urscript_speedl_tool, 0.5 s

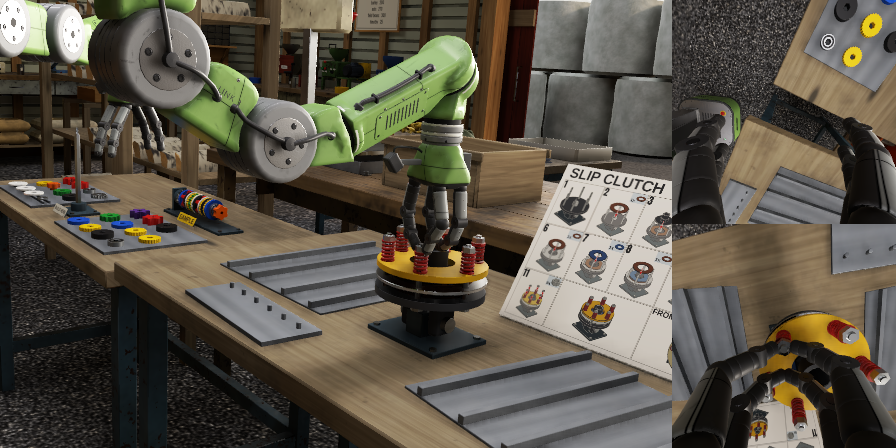R 157 262 1067, 0 100 0, -47 0 88, 10, tips 18 -13 145, 18 13 145, -18 5 145, -18 -4 145. L -427 214 1585, 0 100 0, 46 -1 89, 126, tips 19 74 147, 18 -74 147, -18 -74 146, -18 74 147. Base. Camera 1250, 1 22 98, 100 -6 0

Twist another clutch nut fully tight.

speedl(in_tool([0.000, -0.005, 0.000, 0.00, 0.00, 0.29]), a=5) # right
rq_move(255) # right
set_thumb([0.000, 0.000, 0.000]) # right
set_index([0.000, 0.000, 0.000]) # right
set_middle([0.000, 0.000, 0.000]) # right
set_ring([0.000, 0.000, 0.000]) # right
speedl(in_tool([0.000, 0.000, 0.000, 0.00, 0.00, 0.00]), a=5) # left
rq_move(0) # left
set_thumb([0.000, 0.000, 0.000]) # left
set_index([0.000, 0.000, 0.000]) # left
set_middle([0.000, 0.000, 0.000]) # left
set_ring([0.000, 0.000, 0.000]) # left
set_base([0.000, 0.000, 0.000])
